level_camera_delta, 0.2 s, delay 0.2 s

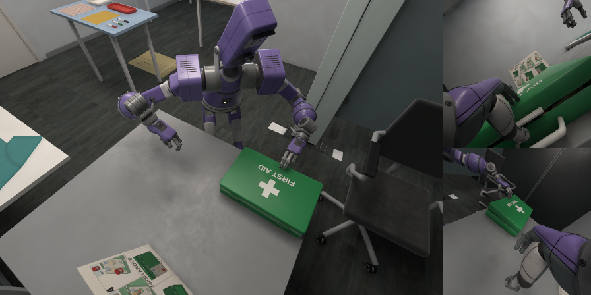R -217 704 561, 0 100 0, 89 0 -46, 59, tips 15 10 124, 23 83 125, 6 84 125, -10 41 66. L 313 815 533, -30 83 -47, 45 55 70, 61, tips 15 -10 124, 24 -85 126, 6 -86 125, -10 -40 66. Base. Camera 1648, 1 79 61, 100 -1 0

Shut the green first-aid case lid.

R500500500500500500501t500499500i500500500m500500500r500500500 L505500506516500490499t500500500i500502500m501502500r500500499
